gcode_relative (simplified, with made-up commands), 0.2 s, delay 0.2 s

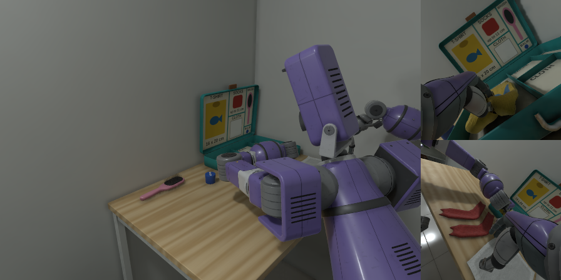R 373 -244 152, 0 0 -100, 58 82 0, 61, tips 15 9 125, 21 85 126, 4 85 125, -13 86 122. L 639 -7 53, 46 21 -86, -78 -37 -50, 0, tips 11 -47 121, 23 -57 126, 3 -59 127, -13 -53 122. Base. Camera -433 537 581, 90 -27 -33, -30 -95 -2

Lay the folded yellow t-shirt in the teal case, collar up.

T1 G91 G1 X0.0 Y0.0 Z0.0 A0.0 B0.0 C0.0 S61.2
T2 G91 G1 X-1.1 Y-1.1 Z1.2 A-0.5 B1.2 C-0.4 S19.8
T2 M100 (thumb) 0.5 3.4 -0.2
T2 M100 (index) -0.3 -2.2 0.0
T2 M100 (middle) -0.5 -2.9 0.1
T2 M100 (ring) 0.0 -2.9 0.1
